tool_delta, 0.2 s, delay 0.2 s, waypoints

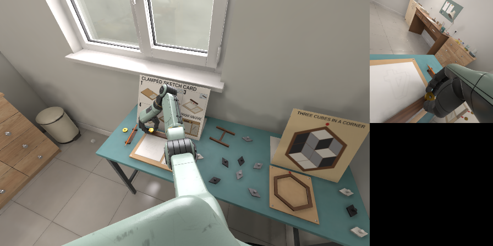R -197 696 575, 0 100 0, -98 0 -21, 21, tips 19 34 149, 31 73 150, 8 75 150, -13 51 67. Base. Head 68 48. Camera 1500, 0 74 67, 100 0 0

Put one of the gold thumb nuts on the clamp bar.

R500500499500501578501t500499500i500501500m500501500r500500500 B501500500
